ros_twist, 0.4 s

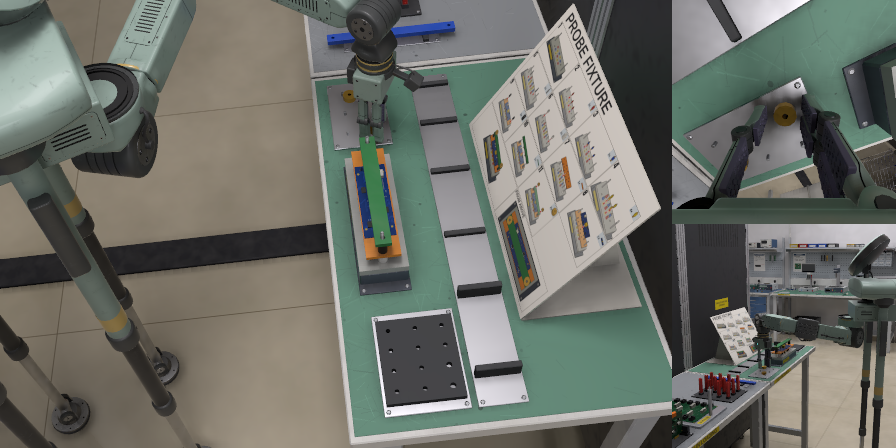R 676 -42 830, 0 0 -100, -75 -66 0, 38. Camera 201 -952 1918, 23 55 -81, 89 -45 -6

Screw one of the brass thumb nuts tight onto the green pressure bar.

twist: {linear: {x: -0.002, y: -0.002, z: -0.009}, angular: {x: -0.02, y: 0.00, z: 0.00}}
gripper: {position: 0.000}
